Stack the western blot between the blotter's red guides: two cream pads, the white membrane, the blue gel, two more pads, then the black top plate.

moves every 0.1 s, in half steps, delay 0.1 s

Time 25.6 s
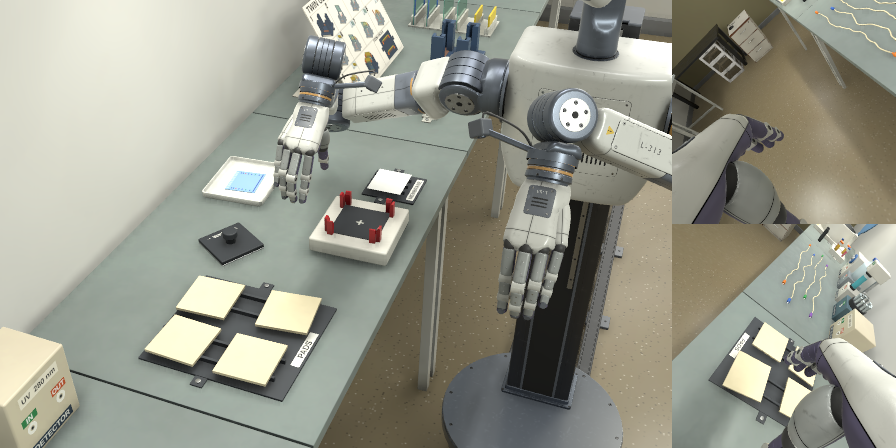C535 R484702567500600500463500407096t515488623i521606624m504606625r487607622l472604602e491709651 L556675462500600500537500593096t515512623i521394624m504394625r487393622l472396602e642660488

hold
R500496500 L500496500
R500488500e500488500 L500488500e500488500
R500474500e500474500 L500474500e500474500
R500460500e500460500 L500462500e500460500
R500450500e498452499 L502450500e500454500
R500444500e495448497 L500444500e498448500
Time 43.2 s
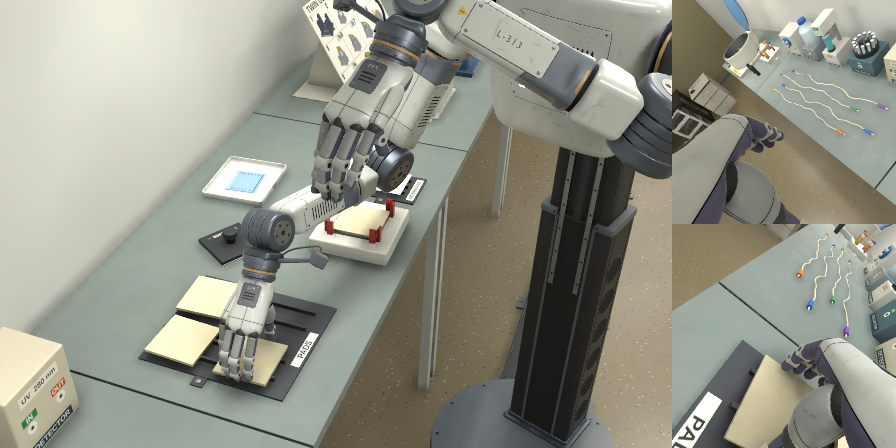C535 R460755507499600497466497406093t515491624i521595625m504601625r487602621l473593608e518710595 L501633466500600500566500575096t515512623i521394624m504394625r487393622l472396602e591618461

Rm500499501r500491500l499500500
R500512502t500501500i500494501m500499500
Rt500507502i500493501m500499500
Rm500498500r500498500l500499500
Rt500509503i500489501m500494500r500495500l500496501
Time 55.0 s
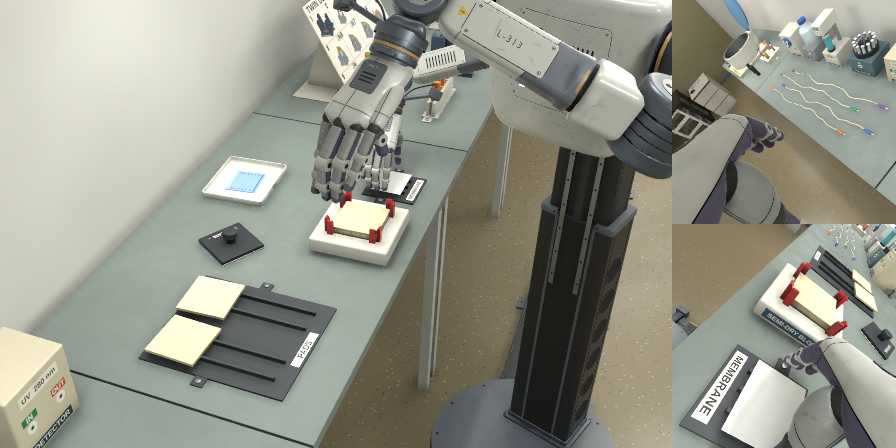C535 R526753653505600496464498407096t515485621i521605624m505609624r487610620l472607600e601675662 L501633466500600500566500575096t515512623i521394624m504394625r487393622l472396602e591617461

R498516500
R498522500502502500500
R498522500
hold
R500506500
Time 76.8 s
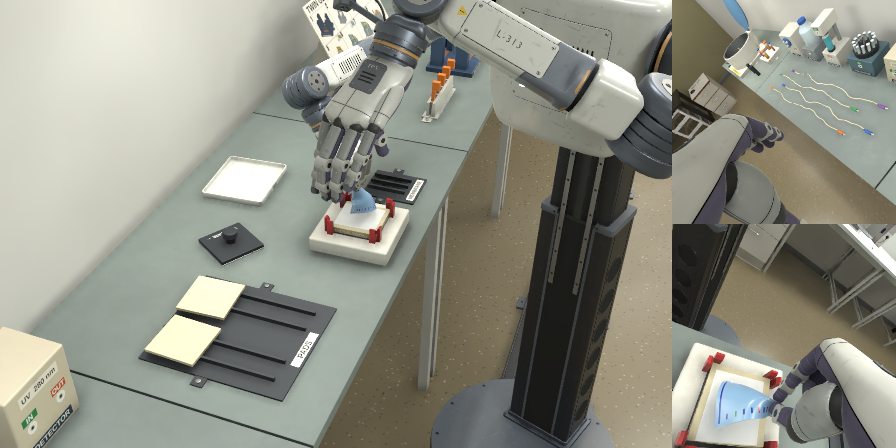C535 R504727600500600500580500440000t516539623i517553624m506545562r490543556l478541551e532678674 L501633466500600500566500575096t515512623i521394624m504394625r487393622l472396602e591617461

R517500494500472500500
R519500493500470500500
R519502493500468500500
R519506493500468500500
R513514495500474498500
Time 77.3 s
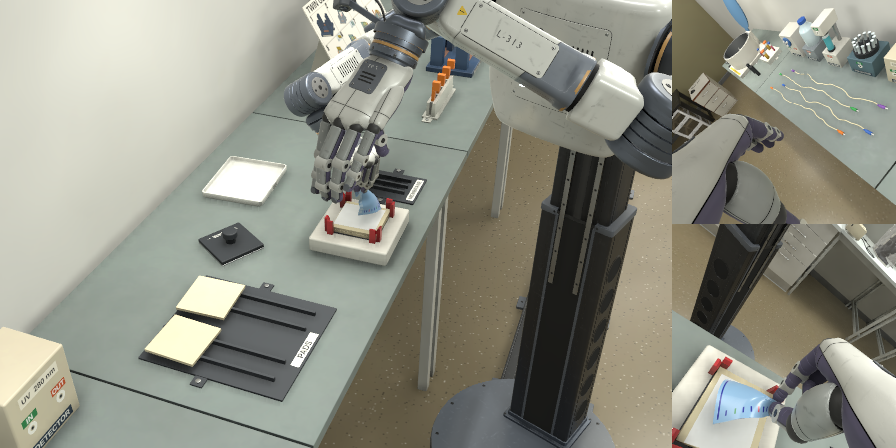C535 R508727598500600500592500460000t516539623i517553624m506545562r490543556l478541551e525676673 L501633466500600500566500575096t515512623i521394624m504394625r487393622l472396602e591617461

R507522496500484498500
R498526499
R491526498500502500500
R487524499500508500500
R485522499500512500500
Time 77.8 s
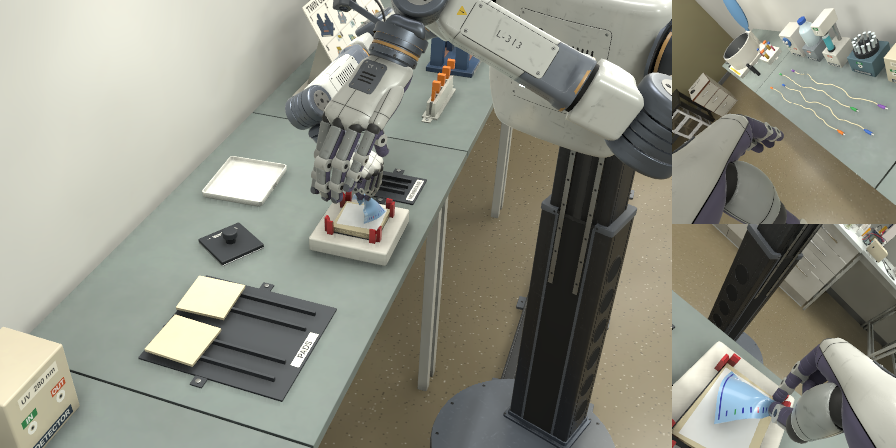C535 R509732597501600500596499472000t516539623i517553624m506545562r490543556l478541551e521676671 L501633466500600500566500575096t515512623i521394624m504394625r487393622l472396602e591617461

R486518501500514500500
R486516503500514502500
R489512505500512502500
R491510504500510500500
hold
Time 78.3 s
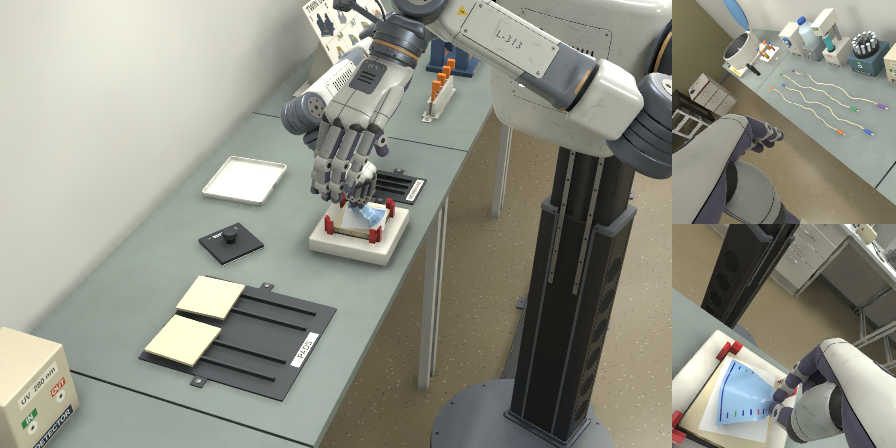C535 R506736598500600500593500462000t516539623i517553624m506545562r490543556l478541551e524678671 L501633466500600500566500575096t515512623i521394624m504394625r487393622l472396602e591617461

hold
hold
hold
R496500501500504500500
R493502504500508500500
R489502505500514500500
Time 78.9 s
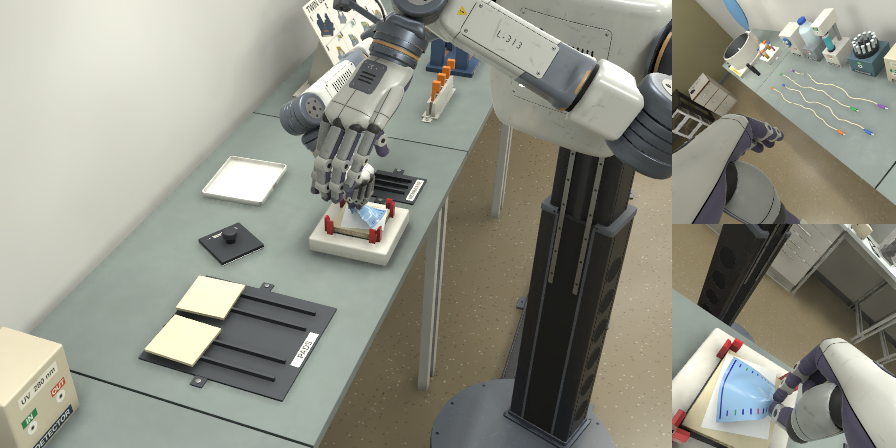C535 R505737598501600500591499459000t516539623i517553624m506545562r490543556l478541551e524679671 L501633466500600500566500575096t515512623i521394624m504394625r487393622l472396602e591617461

R487502505500516500500
R489502505500514500500
R491502504500512500500
R495502503
hold
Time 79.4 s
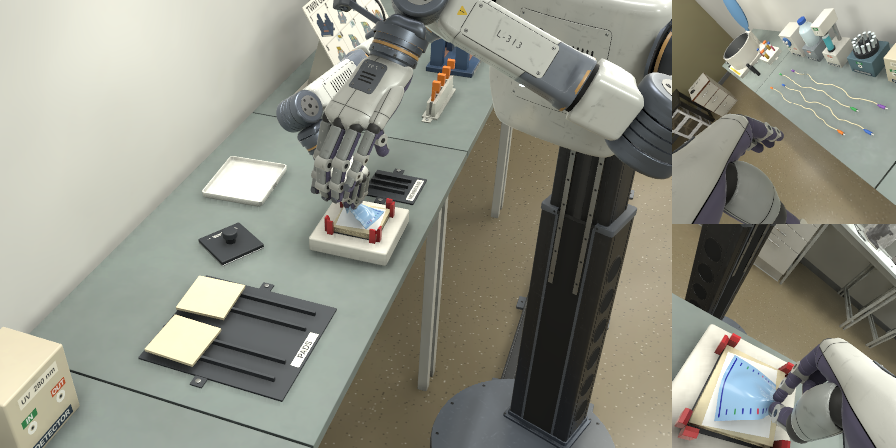C535 R502737599501600500586499449000t516539623i517553624m506545562r490543556l478541551e527679671 L501633466500600500566500575096t515512623i521394624m504394625r487393622l472396602e591617461

hold
hold
R498500500491496488500
R495500503484490475500
R491504504481488465500
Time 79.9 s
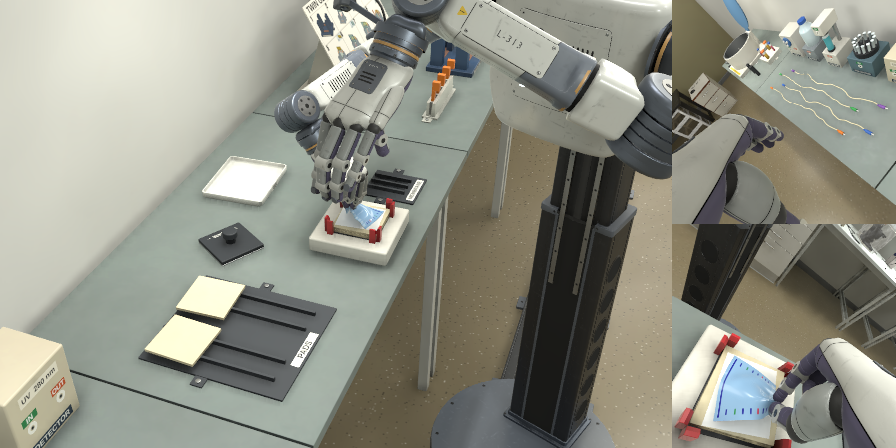C535 R502737599505600497586494450000t516539623i517553624m506545562r490543556l478541551e527679671 L501633466500600500566500575096t515512623i521394624m504394625r487393622l472396602e591617461

R491506504483488465500
R492508502488492474500
R496508499493496487500
R497512497i501490496
R497516495
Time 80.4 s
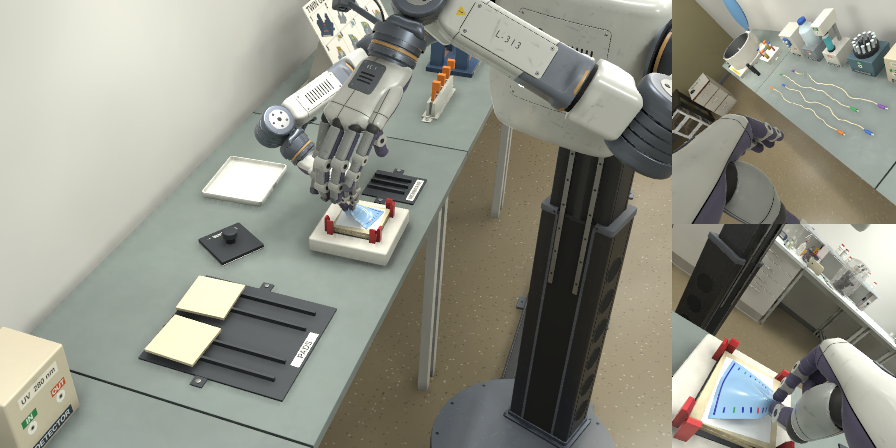C535 R501739599526596487586471458000t516539623i517553624m506545562r490543556l478541551e522682667 L501633466500600500566500575096t515512623i521394624m504394625r487393622l472396602e591617461

R497518495503502503500
R497516495504502509500
R499514494508500515500
R501512496509498519500
R503510495509498522500
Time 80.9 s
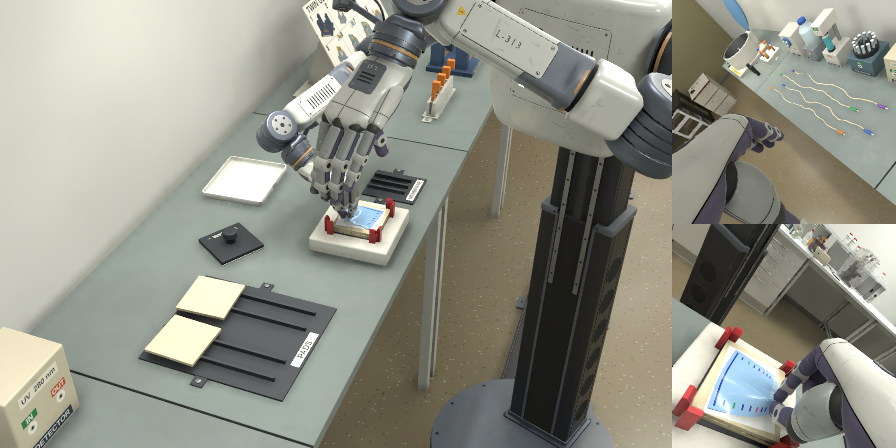C535 R500743598520598490587478457000t516539623i517553624m506545562r490543556l478541551e522683666 L501633466500600500566500575096t515512623i521394624m504394625r487393622l472396602e591617461

R503508497509498522500
R501504498
R500502498503500505500
hold
R500500500
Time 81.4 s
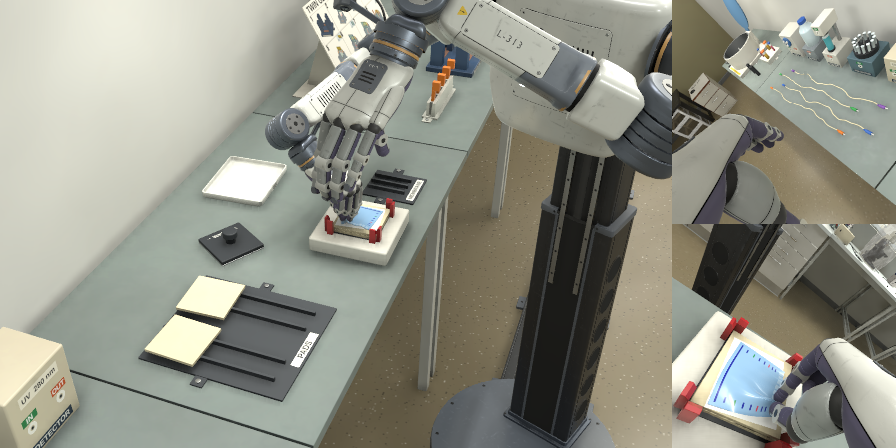C535 R500744598508600496590491456000t516539623i517553624m506545562r490543556l478541551e522682667 L501633466500600500566500575096t515512623i521394624m504394625r487393622l472396602e591617461

hold
Rt501508497i501493497m500500501r500500501
R502500500t500499500i500502500m500501503r500500503l500500502
Rt500489501i499512501m500499508r500498508l501497505
Rt499485501i498516501r500499506l501498504
Rr500499503l500499503
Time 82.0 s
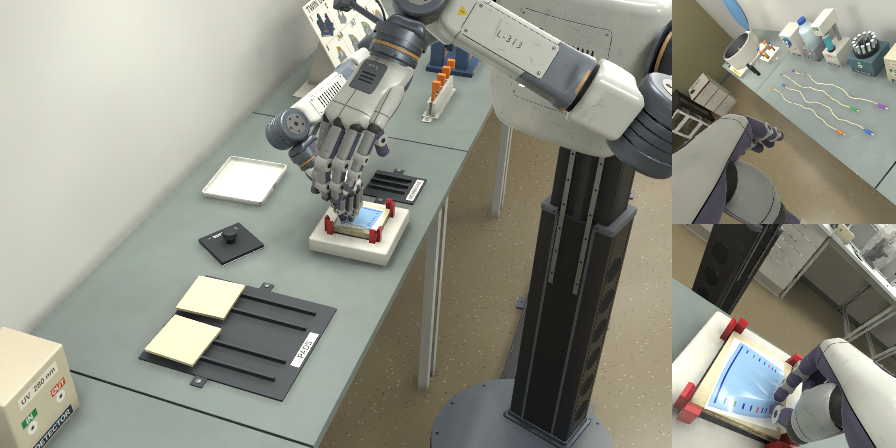C535 R500744598508600496590491456000t515537623i517556624m506545566r490542559l478541553e522682667 L501633466500600500566500575096t515512623i521394624m504394625r487393622l472396602e591617461

Ri499507501m500500502r500500502l500500502
Rt500498500m500500502r500500502
Rm500500502l500500502
R502500500m500500502r500500502
R504500499m500500502l501500502
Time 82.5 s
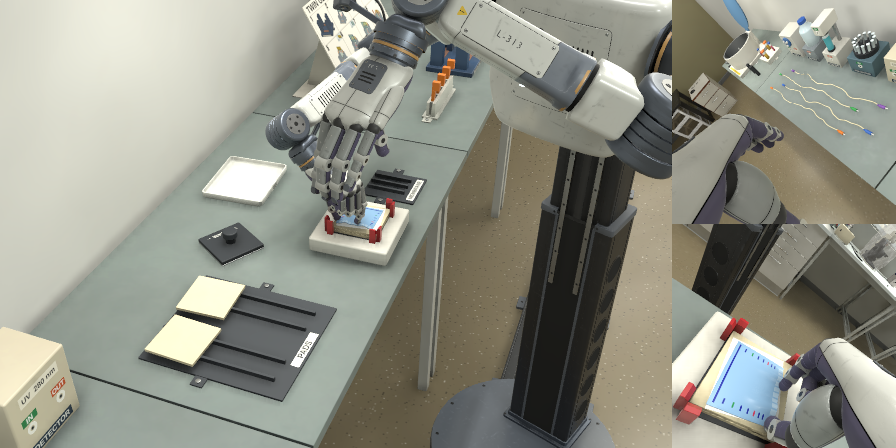C535 R500744598508600496590491456018t515524624i515570626m507544572r490541564l478539558e522682667 L501633466500600500566500575096t515512623i521394624m504394625r487393622l472396602e591617461

R506500499
R505500497r500499501
R505498497
R503494497500500502500
R502486500503500505500
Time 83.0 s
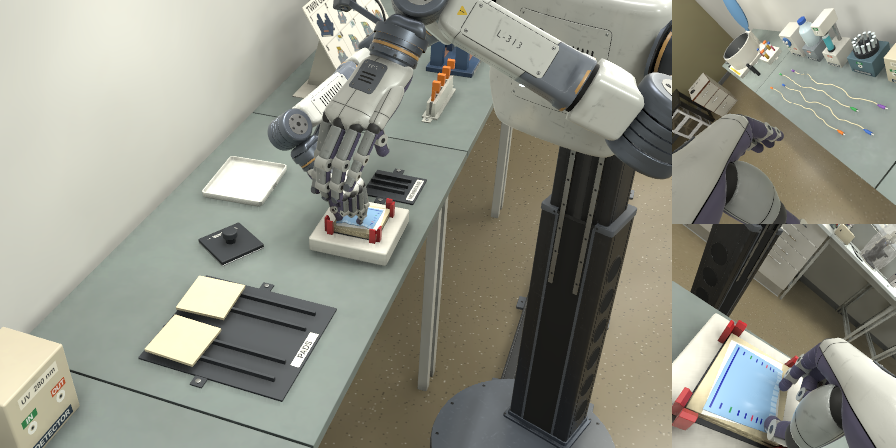C535 R502744597508600496590491457018t515524624i515570626m507544574r490540566l479539560e523682667 L501633466500600500566500575096t515512623i521394624m504394625r487393622l472396602e591617461

R502476500504500509500
R502466500505500511500
R502464500504500509500
R500470500503500505500
hold
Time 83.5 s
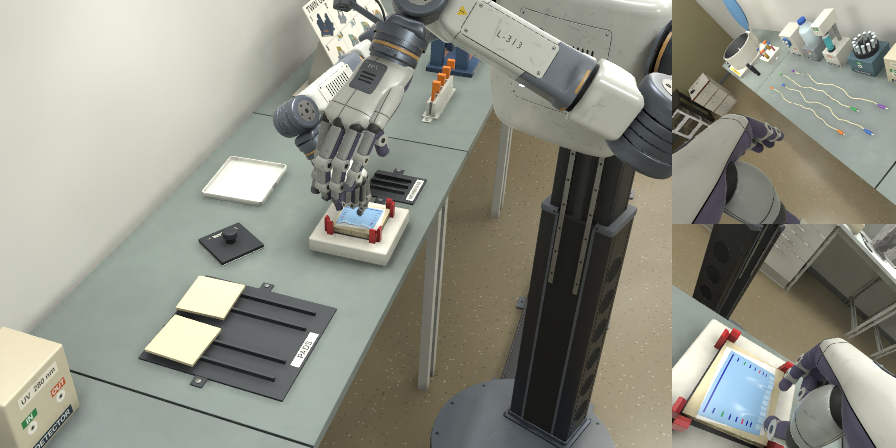C535 R502737597501600499590499456018t515524624i515570626m507544574r490540566l479539560e523679670 L501633466500600500566500575096t515512623i521394624m504394625r487393622l472396602e591617461

hold
R500500500
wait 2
Rt500493502i500509500m499501505r500500501
Rt500474501i500529497m498512525r499502514l500499504
Rt500455493i502545490m497546540r497525541l499506528
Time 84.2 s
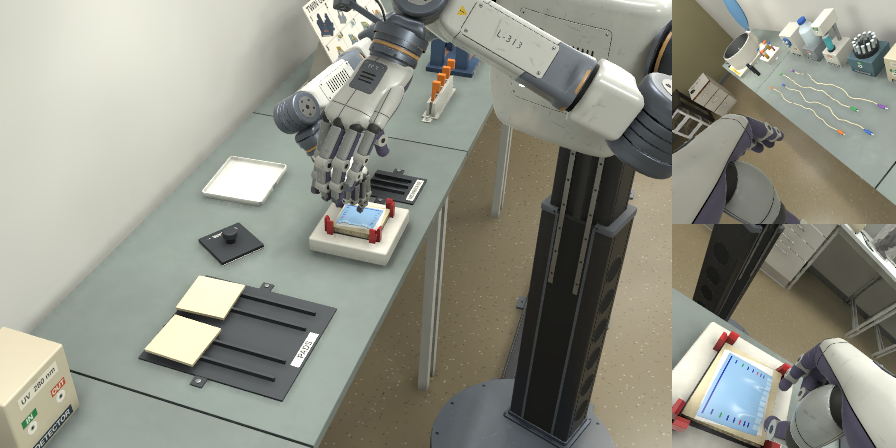C535 R502736597501600500590499456020t515523624i515571626m506544575r490540567l479539560e523678670 L501633466500600500566500575096t515512623i521394624m504394625r487393622l472396602e591617461

Rt499452485i502548482m497577530r494565545l494538545
Rt498464483i505532485m499575509r498587522l491579525
Rt500481487i505517489r500568498l491576500
Rt501492492i504506496m501517493l495547482
Rt502497496r501510494l500515488
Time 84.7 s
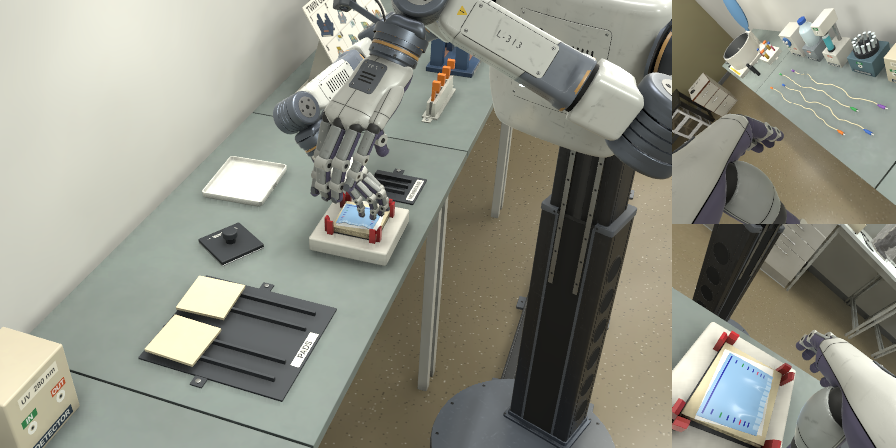C535 R502736597501600500590499456096t513466610i519628609m503626611r486621610l471607599e523678670 L501633466500600500566500575096t515512623i521394624m504394625r487393622l472396602e591617461

Rt501503502i500494505m500494505r500495505l502495505
R492496494500502502500t500512509i500488510m500488510r500489509
R484494483500504502500i500488510r500488510l502490509
R467492465500512502500t500511508i500488509m500488509r500487509
R450494446500520500500i500493504m500495503r500495504l500495503
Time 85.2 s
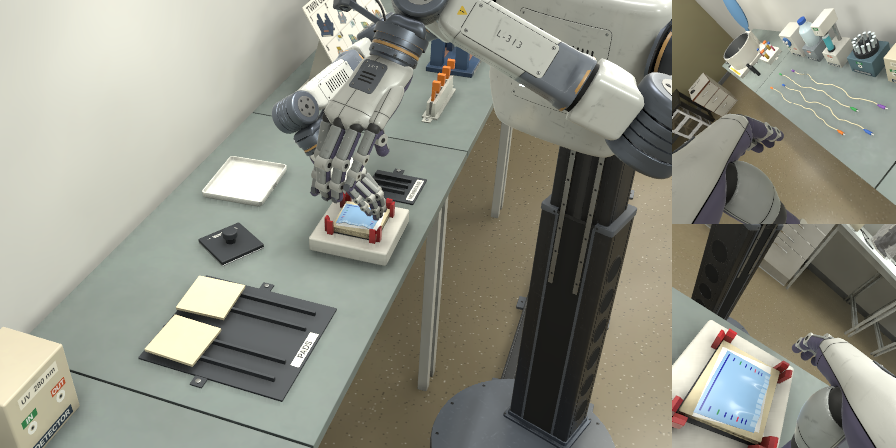C535 R500736596500600500589500455096t515473614i521620616m504620617r487620613l471613596e522679669 L501633466500600500566500575096t515512623i521394624m504394625r487393622l472396602e591617461

R431494428500530500500t500504503i500493504m500495503r500494503l500497502
R421496418500536500500t500503502m500496502
R415498411500544500500t500504503
R417500411498548500500t500500499i500497501r500499501
R417500411498554500500t500498498i500499500m500499501
